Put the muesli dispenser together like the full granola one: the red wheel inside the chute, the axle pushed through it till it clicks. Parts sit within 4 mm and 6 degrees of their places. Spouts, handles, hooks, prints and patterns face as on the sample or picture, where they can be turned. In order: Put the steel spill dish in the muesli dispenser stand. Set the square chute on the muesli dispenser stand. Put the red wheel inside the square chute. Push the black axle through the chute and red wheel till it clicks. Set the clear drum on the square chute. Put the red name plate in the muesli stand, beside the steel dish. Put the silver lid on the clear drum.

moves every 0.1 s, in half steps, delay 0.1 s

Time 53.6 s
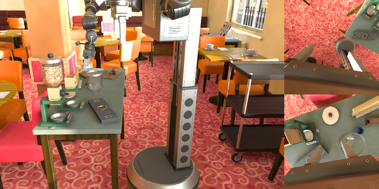C522 R408615653476597501503500600060e415515700 L479543494500600500473500596110e540454498

R536518612500506500500e515506598
R536518614502506500500
R536516614502506500500
R534516611500506500500
R534516613500508502500e551522620
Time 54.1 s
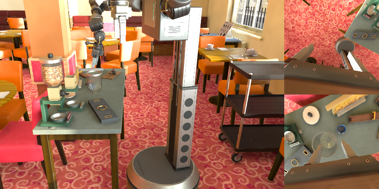C522 R417619681476597502508500600060e419517725 L479543495500600500473500596110e540454498

R534516613500508502500e564526623
R533516615502506500500e575524622
R533516615502506500500e585514622
R534518611500506502500e598508613
R536520612500508502500e612510614
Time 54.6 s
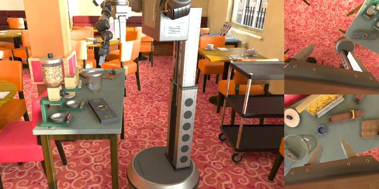C522 R425623709475597504514499599060e435522756 L479542495500600500473500596110e540454498

R534520613500508502500e623508604
R534522613502506500500e621504587
R534524613501506502500e616492574
R534524611500506502500
R534526611500508502500
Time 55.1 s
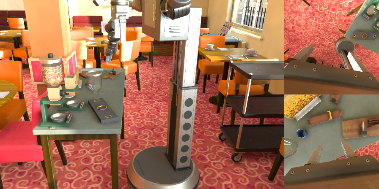C522 R433629738474596506520499598060e464523780 L479542495500600500473500596110e540454498

R537528610500508502500
R537534610500506502500
R533538607500506502500
R528544602
R521548590501504502500
